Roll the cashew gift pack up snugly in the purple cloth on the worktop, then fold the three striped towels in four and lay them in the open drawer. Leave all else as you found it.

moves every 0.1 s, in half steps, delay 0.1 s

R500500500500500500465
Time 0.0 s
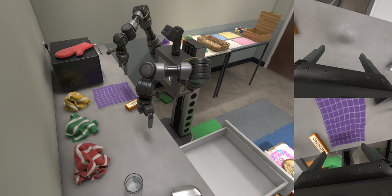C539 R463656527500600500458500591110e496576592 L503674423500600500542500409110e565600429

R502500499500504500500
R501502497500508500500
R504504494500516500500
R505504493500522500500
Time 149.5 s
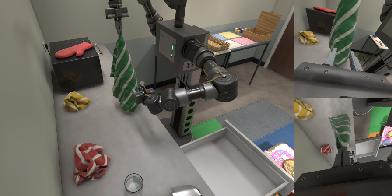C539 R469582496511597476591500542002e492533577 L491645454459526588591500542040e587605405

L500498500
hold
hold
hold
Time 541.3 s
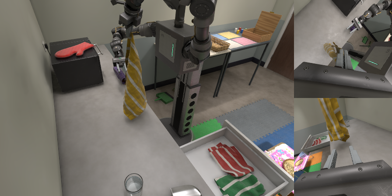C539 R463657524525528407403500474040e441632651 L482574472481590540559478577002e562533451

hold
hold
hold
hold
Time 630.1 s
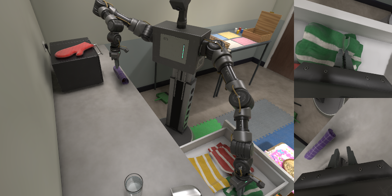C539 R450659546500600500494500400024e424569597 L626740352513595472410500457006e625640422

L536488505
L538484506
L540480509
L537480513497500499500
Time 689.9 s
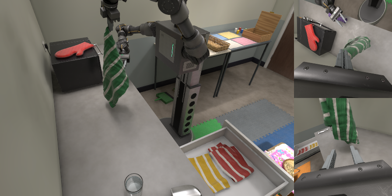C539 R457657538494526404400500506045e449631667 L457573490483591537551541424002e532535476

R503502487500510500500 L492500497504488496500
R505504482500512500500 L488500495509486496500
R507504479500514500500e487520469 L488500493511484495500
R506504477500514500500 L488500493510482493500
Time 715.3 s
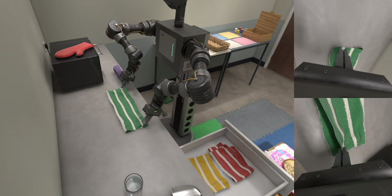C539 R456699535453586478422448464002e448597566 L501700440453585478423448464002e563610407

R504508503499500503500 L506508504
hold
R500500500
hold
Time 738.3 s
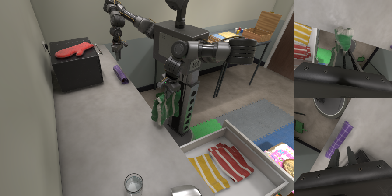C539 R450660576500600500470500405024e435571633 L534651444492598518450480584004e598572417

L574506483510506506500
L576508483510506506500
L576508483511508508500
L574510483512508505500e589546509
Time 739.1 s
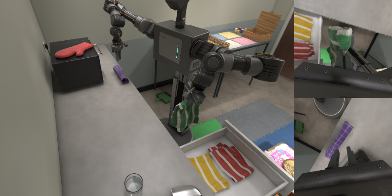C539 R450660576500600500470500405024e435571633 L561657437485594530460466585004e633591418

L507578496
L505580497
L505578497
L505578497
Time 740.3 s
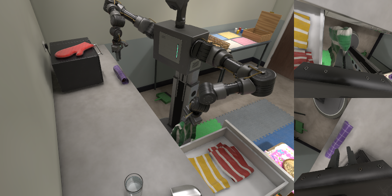C539 R449660576500600500470500405024e435571633 L564693435486594531460466585004e632607415

hold
L500500500
hold
hold
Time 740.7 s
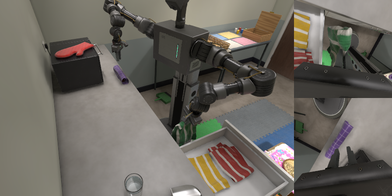C539 R449660576500600500470500405024e435571633 L564693435486594531460466585004e632607415

hold
hold
hold
hold
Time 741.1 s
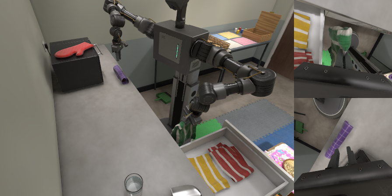C539 R449660576500600500470500405024e435571633 L564693435486594531460466585004e632607415

hold
L502500495
L505500488
L510502479
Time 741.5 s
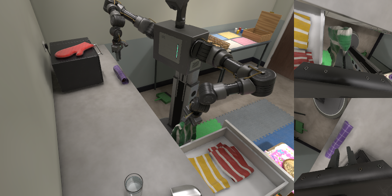C539 R449660576500600500470500405024e435571633 L564693435486594531460466585004e632607415

L514502473
L517504467
L520504459
L521506456
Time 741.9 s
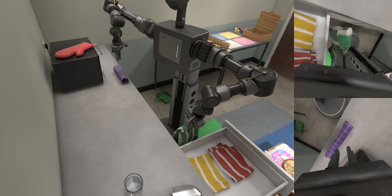C539 R449660576500600500470500405024e435571633 L566694430486594531460466585004e634607416

L521506456
L521506456
L522506454
L521508456
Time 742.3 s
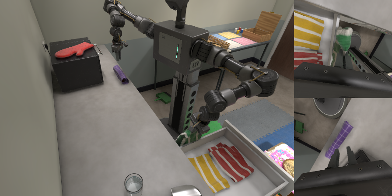C539 R449660576500600500470500405024e435571633 L571695420486594531460466585004e636608417

L521512456
L520516459
L520518459
L520520459
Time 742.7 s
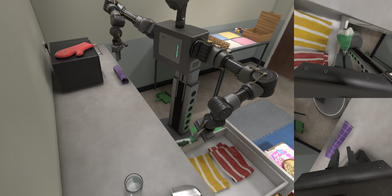C539 R449660576500600500470500405024e435571633 L575698411486594531460466585004e636609417

L520522459
L519522462
L518522460
L518522460
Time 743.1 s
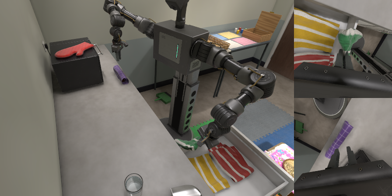C539 R449660576500600500470500405024e435571633 L579702403486594531460466585004e634610416

L518522460
L519524462
L517524463501500502500e481518494
L518526464
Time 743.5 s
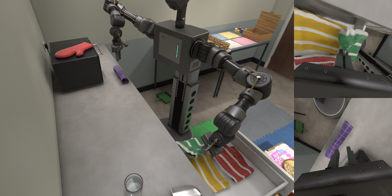C539 R449660576500600500470500405024e435571633 L583707395486594531460466585004e630611414

L517528463503500501500
L517526463503500501500
L517526463
L518526464
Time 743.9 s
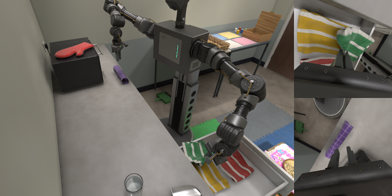C539 R450660576500600500470500405024e435571633 L586712388485593533460464584004e624614413

L517528463501500502500
L516530465
L516532465
L514532466
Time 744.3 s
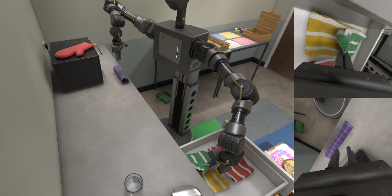C539 R449660576500600500470500405024e435571633 L590718381484593534461463584004e616619411

L516532465e441552498
L515534468e436562502
L514536471e439566508
L512532474e453558510
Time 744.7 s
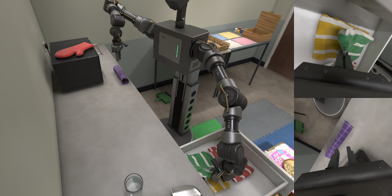C539 R449660576500600500470500405024e435571633 L593725374484593534461463584004e605628410

L510528479e470550511
L508522485e483540511
L505516488e491530509
hold
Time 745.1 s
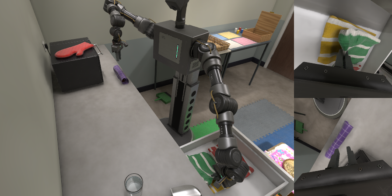C539 R449660576500600500470500405024e435571633 L595730370484593534461463584004e597639413

hold
hold
hold
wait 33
L500500500502500499531
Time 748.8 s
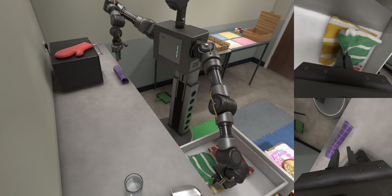C539 R449660576500600500470500405024e435571633 L595731370484593533461463584004e597640413

hold
L500500500500500500500
hold
hold
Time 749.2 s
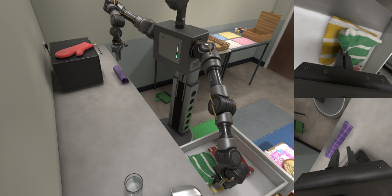C539 R449660576500600500470500405024e435571633 L595731370484593534461463584004e597641413

hold
hold
hold
hold
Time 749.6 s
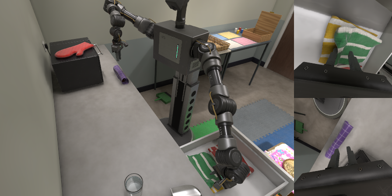C539 R449660576500600500470500405024e435571633 L595731370484593534461463584035e597641413

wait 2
L502498499
L504494494496500497500
L507486488492500497500
L507480483489500496500
L509472482488500495500
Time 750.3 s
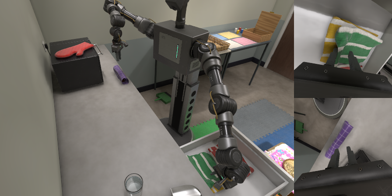C539 R449660576500600500470500405024e435571633 L595730368485594531460465585035e597639413

L506462486490500494500
L507454488493500495500
L505454488494500496500
L505456493494500496500
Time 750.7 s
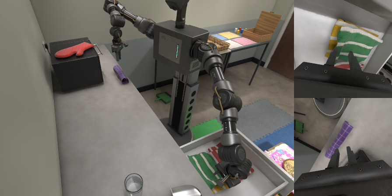C539 R449660576500600500470500405024e435571633 L597724365488596525459472587035e600631411

L502456504494500496500
L499454512495500498500
L496454520495500498500
L495456521
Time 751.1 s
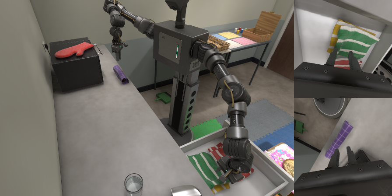C539 R449660576500600500470500405024e435571633 L597715365490597521458477588035e608621410

L495456521496500497500
L496458520496500497500
L495458521496500497500
L495460522497500499500
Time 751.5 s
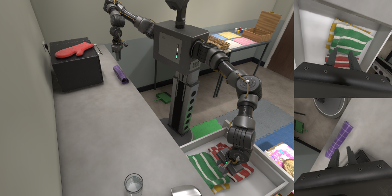C539 R449660576500600500470500405024e435571633 L596705369492598517458481589035e620613411

L495460527497500499500
L497462530497500499500
L495464531
L496466533499500498500
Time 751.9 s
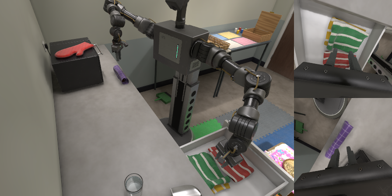C539 R449660576500600500470500405024e435571633 L595697374493599515458484589035e629610414

L496466533497500499500
L497468530
L497474526499500498500
L497478521
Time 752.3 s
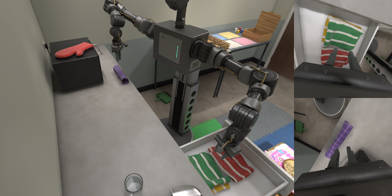C539 R449660576500600500470500405024e435571633 L595690380493599513458486590035e636609417

L496484515
L498490510500500500500
hold
hold
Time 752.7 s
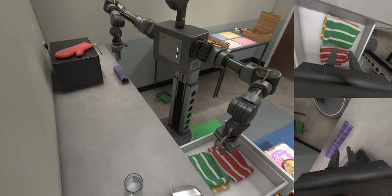C539 R449660576500600500470500405024e435571633 L594687383494599513458486590035e638607418

hold
hold
hold
hold
B500500505
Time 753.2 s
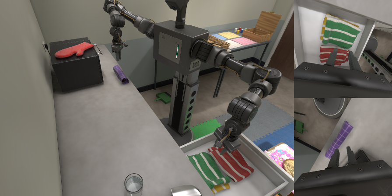C539 R449660576500600500470500405024e435571633 L594687384494599513458486590035e638607418

B500500517
B500500534
R503498496 L506502499 B500500550
B500500560
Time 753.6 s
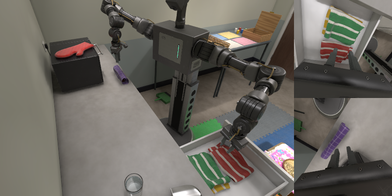C539 R449660568500600500477500403024e432571626 L607687386493599512452486586035e646607422

R503498496 B500500566
B500500567
B500500562
B500500554
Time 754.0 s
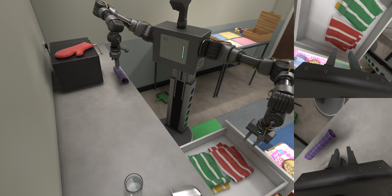C539 R451659543500600500497500400024e423571597 L643687396491599511435486575035e672607439

B500500541
B500500526
L497498499 B500500510
R497502504 L495498498
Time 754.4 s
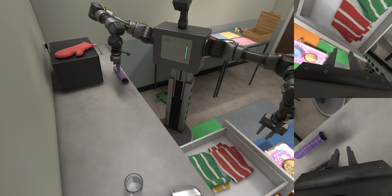C539 R455659530500600500508500400024e420571577 L661687405490599510428486567035e688607454

hold
hold
hold
hold
